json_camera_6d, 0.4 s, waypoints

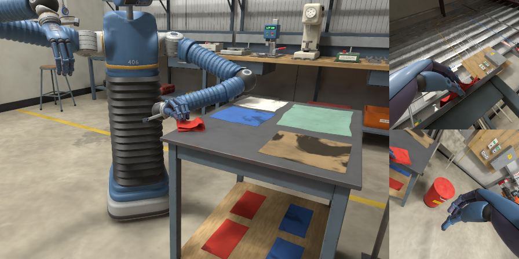R -431 -196 916, -2 94 33, 60 28 -75, 30, tips 15 19 144, 23 64 142, 6 64 142, -10 65 138. L -52 -33 1066, 46 61 -65, -19 78 59, 12, tips 15 -28 144, 23 -55 142, 6 -55 142, -10 -54 137. Camera 1141, 2 -94 -34
{"right": {"position": [-0.431, -0.196, 0.916], "rotation": [0.799, -0.189, 0.571, 0.602, 0.277, -0.749], "gripper": 0.030, "thumb": [0.015, 0.019, 0.144], "index": [0.023, 0.064, 0.142], "middle": [0.006, 0.064, 0.142], "ring": [-0.010, 0.065, 0.138]}, "left": {"position": [-0.052, -0.033, 1.066], "rotation": [-0.867, 0.151, -0.475, -0.189, 0.781, 0.595], "gripper": 0.012, "thumb": [0.015, -0.028, 0.144], "index": [0.023, -0.055, 0.142], "middle": [0.006, -0.055, 0.142], "ring": [-0.010, -0.054, 0.137]}}

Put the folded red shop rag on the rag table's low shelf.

{"right": {"position": [-0.431, -0.196, 0.916], "rotation": [0.798, -0.189, 0.572, 0.602, 0.276, -0.749], "gripper": 0.030, "thumb": [0.015, 0.019, 0.144], "index": [0.023, 0.064, 0.142], "middle": [0.006, 0.064, 0.142], "ring": [-0.010, 0.065, 0.138]}, "left": {"position": [-0.058, -0.035, 1.072], "rotation": [-0.867, 0.151, -0.474, -0.189, 0.781, 0.595], "gripper": 0.000, "thumb": [0.016, -0.043, 0.143], "index": [0.022, -0.045, 0.140], "middle": [0.006, -0.049, 0.140], "ring": [-0.010, -0.046, 0.137]}}
